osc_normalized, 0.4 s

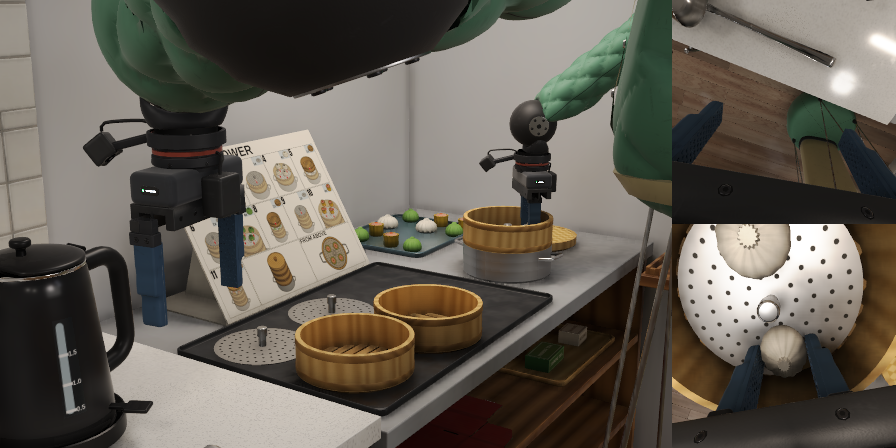R 440 -627 82, -1 0 -100, 51 -86 0, 40. L 481 406 265, 0 0 -100, 0 -100 0, 110. Base. Camera 2 1055 529, 44 -86 -25, -89 -45 -1

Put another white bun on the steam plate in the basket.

[-0.001, 0.002, -0.001, 0.003, 0.002, 0.000, -0.01, 0.000, 0.000, 0.000, 0.000, 0.000, 0.000, -1.00, 0.000, 0.000, 0.000]
